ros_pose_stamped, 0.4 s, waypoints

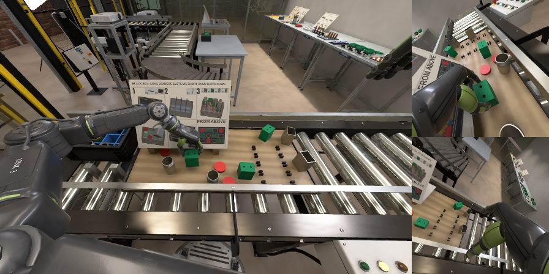R 404 -294 435, 0 0 -100, 100 0 0, 96, tips 15 -12 123, 21 106 124, 4 106 125, -13 107 122, -28 104 102. L 436 136 80, -19 -6 -98, -26 97 0, 34, tips 15 -13 124, 15 -80 125, 6 -44 64, -9 -41 57, -21 -40 52. Base. Head 10 47. Camera 102 14 559, 67 12 -73, 17 -98 0
right_pose: {position: {x: 0.4043, y: -0.2941, z: 0.4354}, orientation: {x: -0.707, y: -0.707, z: 0.000, w: 0.001}}
right_gripper: {position: 0.0960}
right_thumb: {thumb_x: 0.0150, thumb_y: -0.0120, thumb_z: 0.1231}
right_index: {index_x: 0.0211, index_y: 0.1056, index_z: 0.1242}
right_middle: {middle_x: 0.0040, middle_y: 0.1063, middle_z: 0.1253}
right_ring: {ring_x: -0.0125, ring_y: 0.1067, ring_z: 0.1216}
right_little: {little_x: -0.0281, little_y: 0.1044, little_z: 0.1022}
left_pose: {position: {x: 0.4362, y: 0.1356, z: 0.0801}, orientation: {x: 0.130, y: -0.986, z: 0.015, w: 0.100}}
left_gripper: {position: 0.0341}
left_thumb: {thumb_x: 0.0149, thumb_y: -0.0126, thumb_z: 0.1244}
left_index: {index_x: 0.0147, index_y: -0.0796, index_z: 0.1253}
left_middle: {middle_x: 0.0063, middle_y: -0.0439, middle_z: 0.0636}
left_ring: {ring_x: -0.0094, ring_y: -0.0406, ring_z: 0.0574}
left_little: {little_x: -0.0214, little_y: -0.0400, little_z: 0.0517}
base: {forward: 0.0000, left: 0.0000, turn_left: 0.000}
head: {pan: 0.175, tilt: 0.819}

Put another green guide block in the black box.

right_pose: {position: {x: 0.4039, y: -0.2944, z: 0.4355}, orientation: {x: -0.707, y: -0.707, z: 0.000, w: 0.000}}
right_thumb: {thumb_x: 0.0149, thumb_y: -0.0120, thumb_z: 0.1231}
left_pose: {position: {x: 0.4365, y: 0.1465, z: 0.1554}, orientation: {x: 0.160, y: -0.981, z: 0.010, w: 0.108}}
left_gripper: {position: 0.0191}
left_thumb: {thumb_x: 0.0161, thumb_y: -0.0360, thumb_z: 0.1205}
left_index: {index_x: 0.0170, index_y: -0.0576, index_z: 0.1214}
left_middle: {middle_x: 0.0063, middle_y: -0.0449, middle_z: 0.0630}
left_ring: {ring_x: -0.0104, ring_y: -0.0415, ring_z: 0.0566}
left_little: {little_x: -0.0214, little_y: -0.0411, little_z: 0.0507}
